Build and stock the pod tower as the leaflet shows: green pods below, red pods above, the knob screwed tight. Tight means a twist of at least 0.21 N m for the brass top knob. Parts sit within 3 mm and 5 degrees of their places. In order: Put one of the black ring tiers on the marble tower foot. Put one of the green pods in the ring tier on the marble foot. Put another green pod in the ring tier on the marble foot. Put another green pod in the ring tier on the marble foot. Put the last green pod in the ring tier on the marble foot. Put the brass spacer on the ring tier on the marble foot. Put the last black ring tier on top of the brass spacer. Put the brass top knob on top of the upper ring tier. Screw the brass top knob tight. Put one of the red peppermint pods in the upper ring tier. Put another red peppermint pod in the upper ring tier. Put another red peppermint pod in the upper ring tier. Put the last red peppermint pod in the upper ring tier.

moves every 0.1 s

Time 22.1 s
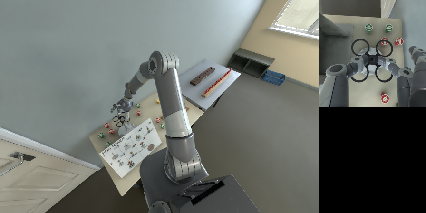C552 R420687365457584466433496575018t500478675i530594677m500519677r470594677e503559345

R500539500
R500542500
R500542500
R501542500
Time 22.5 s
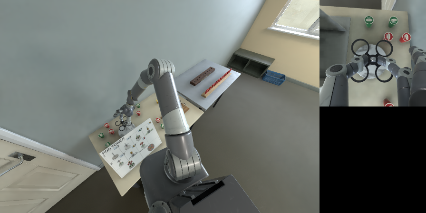C552 R420706365457584466433496574018t500478675i530594677m500519677r470594677e501571352

R501540500
R501533500
R501525500
R500518500
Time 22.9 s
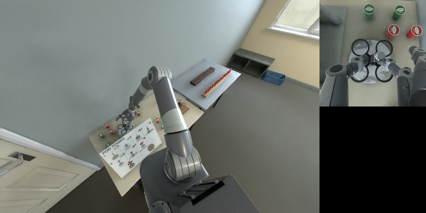C552 R420721365457584466433496574018t500478675i530594677m500519677r470594677e499583358

R501513500
R501506500
hold
hold
